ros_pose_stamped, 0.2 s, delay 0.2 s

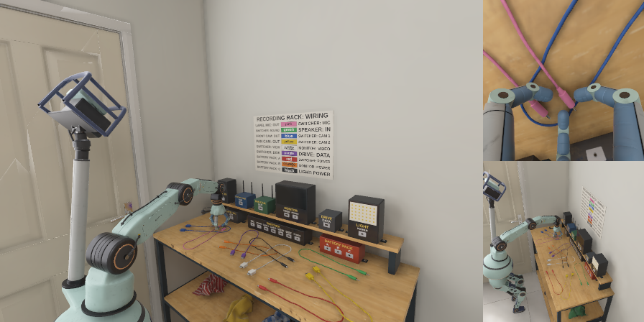R 635 219 6, 0 0 -100, 83 56 0, 34, tips 0 -25 132, 22 13 132, -22 12 133. Base. Camera -290 -861 628, 72 67 -15, 68 -73 -5
pose: {position: {x: 0.6345, y: 0.2194, z: 0.0065}, orientation: {x: -0.471, y: -0.882, z: -0.001, w: 0.001}}
gripper: {position: 0.0343}
thumb: {thumb_x: 0.0000, thumb_y: -0.0254, thumb_z: 0.1321}
index: {index_x: 0.0216, index_y: 0.0125, index_z: 0.1322}
middle: {middle_x: -0.0218, middle_y: 0.0125, middle_z: 0.1326}
base: {forward: 0.0000, left: 0.0000, turn_left: 0.000}

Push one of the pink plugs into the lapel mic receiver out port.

pose: {position: {x: 0.6357, y: 0.2203, z: 0.0435}, orientation: {x: -0.491, y: -0.868, z: -0.023, w: -0.062}}
gripper: {position: 0.0346}
thumb: {thumb_x: 0.0000, thumb_y: -0.0253, thumb_z: 0.1321}
index: {index_x: 0.0217, index_y: 0.0127, index_z: 0.1322}
middle: {middle_x: -0.0222, middle_y: 0.0122, middle_z: 0.1320}
base: {forward: 0.0001, left: -0.0001, turn_left: 0.000}
